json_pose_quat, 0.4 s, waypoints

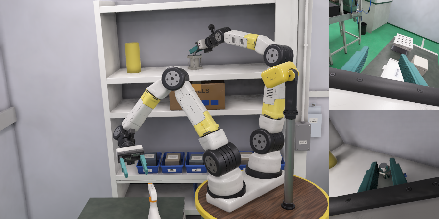R 654 -246 1479, 93 -8 -36, -8 -100 0, 26. L 242 484 1093, -87 38 -31, 40 92 0, 70. Camera -943 1264 1709, 76 -60 -25, -63 -77 -6
{"right": {"position": [0.654, -0.246, 1.479], "rotation": [0.023, 0.823, -0.033, 0.567], "gripper": 0.026}, "left": {"position": [0.242, 0.484, 1.093], "rotation": [0.574, -0.164, -0.793, -0.119], "gripper": 0.070}}

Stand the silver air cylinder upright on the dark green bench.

{"right": {"position": [0.651, -0.246, 1.486], "rotation": [0.024, 0.824, -0.033, 0.565], "gripper": 0.000}, "left": {"rotation": [0.577, -0.165, -0.791, -0.120], "gripper": 0.069}}
